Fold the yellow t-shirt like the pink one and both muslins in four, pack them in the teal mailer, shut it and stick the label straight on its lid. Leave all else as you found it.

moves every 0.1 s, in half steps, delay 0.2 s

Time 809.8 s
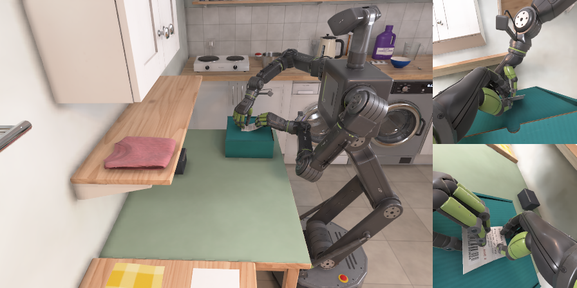C530 R534667589499600499435499424021t515529624i521565625m504565625r487566622l472567609e600599660 L551661587430549552562578509017t515470624i521438625m504437625r488437621l472435609e589665488

Lt499500501
hold
hold
Lt500499500
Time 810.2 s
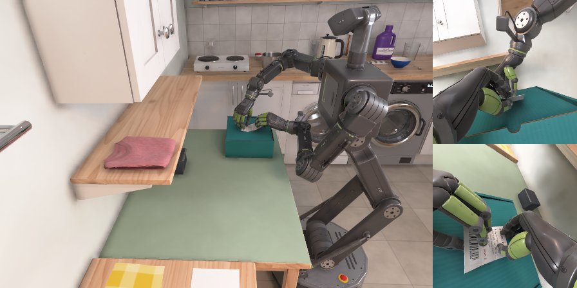C530 R534667588499600499435499424021t515529624i521565625m504565625r487566622l472567609e600599660 L551661587430549552562578509017t514470624i521438625m504437625r488437621l472435609e589665488

R502502499
R502506499
R504508499
Lt501500499
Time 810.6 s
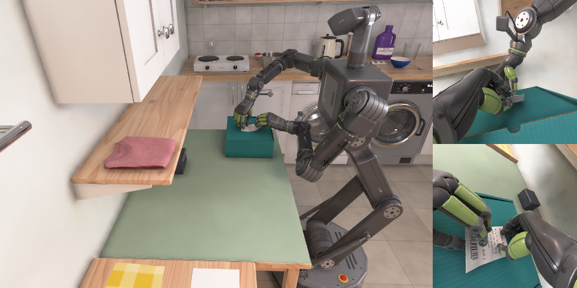C530 R534667588499600499435498424021t515529624i521565625m504565625r487566622l472567609e600599660 L551661587430549552562578509017t514470625i521438625m504437625r488437621l472435609e589665488

Rt500499501
R502510499m501500501
hold
hold
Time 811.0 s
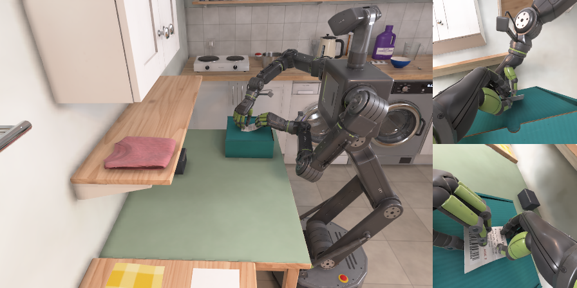C530 R534667588499600499435498424021t515529624i521565625m504565625r487566622l472567609e600599660 L551661587430549552562578509017t515469624i521438625m504437625r488437621l472435609e589665488

R504510499
Rt499499500
Rm500501501
hold
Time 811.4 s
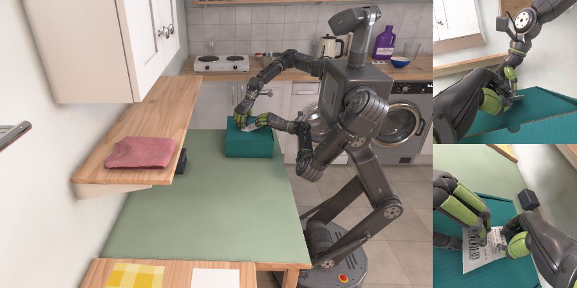C530 R534667588499600499435499424021t516529625i521565625m505564625r487566622l472567609e600599660 L551661587430549552562578509017t515470624i521438625m504437625r488437621l472435609e589665488

R504508499m499502501 Lt501501501
hold
R504510499
hold
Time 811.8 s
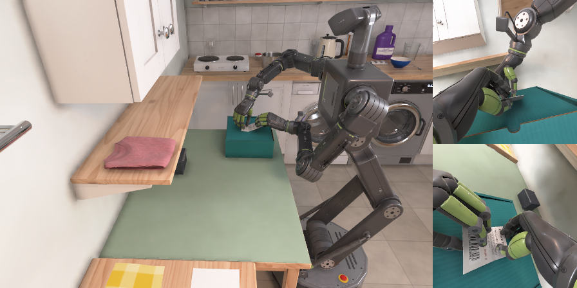C530 R534667588499600499435498424021t515529624i521565625m504564625r487566622l472567609e600599660 L551661587430549552562578509017t515470624i521438625m504437625r488437621l472435609e589665488

Rm500503501
hold
hold
hold
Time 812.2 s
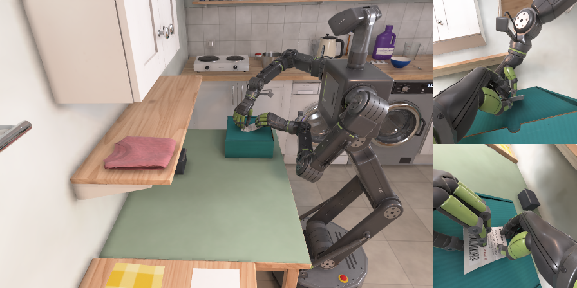C530 R534667588499600499435498424021t515529624i521565625m504564625r487566622l472567609e600599660 L551660587430549552562578509018t515470625i521438625m504437625r488437621l472435609e589665488

Rm500503501
hold
Lt502500499
Rm500503501
Ri500499500
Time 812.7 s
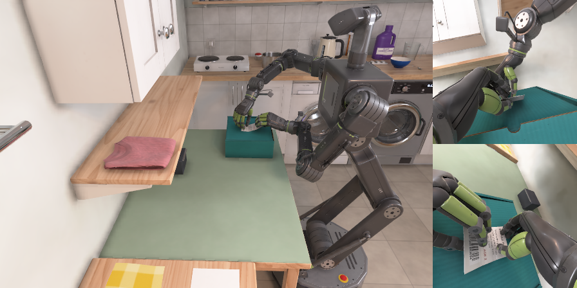C530 R534667588499600499435498424021t515529624i521565625m504564625r487566622l472567609e600599660 L551661587430549552562578509018t515470625i521438625m504437625r488437621l472435609e589665488

Rm500504501 Lt501500500
L504498499
L506498498
L506500498t499499500e515508500
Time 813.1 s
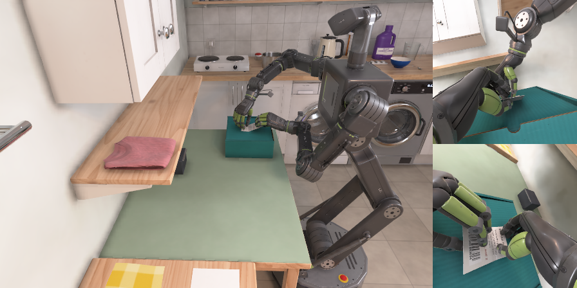C530 R534667588499600499435498424021t515529624i521565625m504565625r487566622l472567609e600599660 L551661587430549552562578509017t515470624i521438625m504437625r488437621l472435609e589665488

Rm500502501 L506500498e520510499
L505500497e518508499
L505500497
Rm500501501
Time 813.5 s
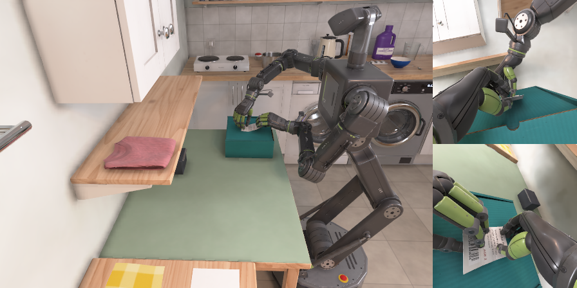C530 R534667588499600499435498424022t515529624i521565625m504566625r487566622l472567609e600599660 L552661587430549552562578509017t515469624i521438625m504437625r488437621l472435609e592666488

L502498499
hold
Rt500499500i499500500
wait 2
L505500497
Rm500501501 L508500498
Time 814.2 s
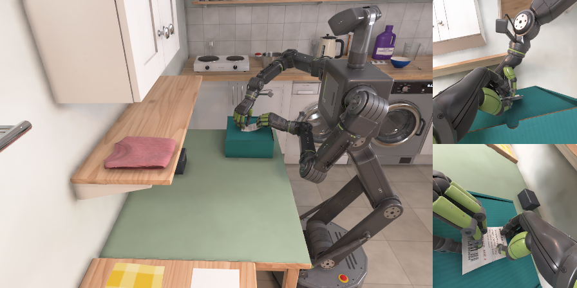C530 R534667588499600499435498424022t515529624i520564625m504565625r487566622l472567609e600599660 L553661587430549552562578509016t515469624i521438625m504437625r488437621l472435609e593667488

Ri501500500 L510500497
L510500499
Ri501501500 L512500499
Rm499500501 L514498498
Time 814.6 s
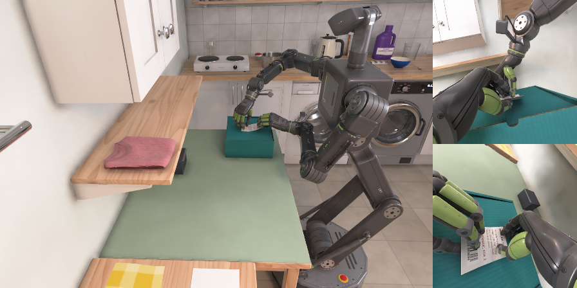C530 R534667588499600499435498424022t515528624i520564625m504565625r487566622l472567609e600599660 L554661587430549552561578509016t515469624i521438625m504437625r488437621l472435609e594667488

Rt501500500 L514498496
Rt501500501 L512498497
Rt501501501 L512498497
Rm500501501 L512498499e516506500
